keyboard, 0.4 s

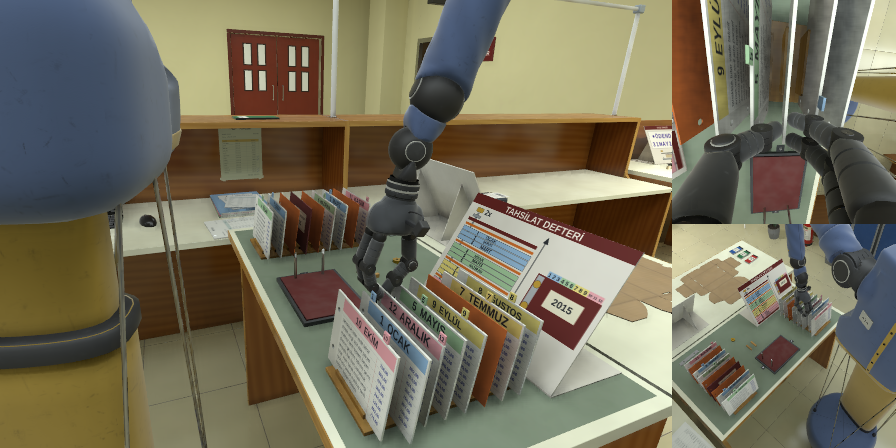R 99 372 719, -13 99 -4, -91 -14 -39, 3, tips 0 -13 177, 15 13 178, -15 13 178. Base. Camera 1333, 1 33 94, 100 -3 0

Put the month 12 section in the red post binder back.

> f2 x3 thumb 0 13 -7 index 0 -10 -5 middle 0 -10 -5
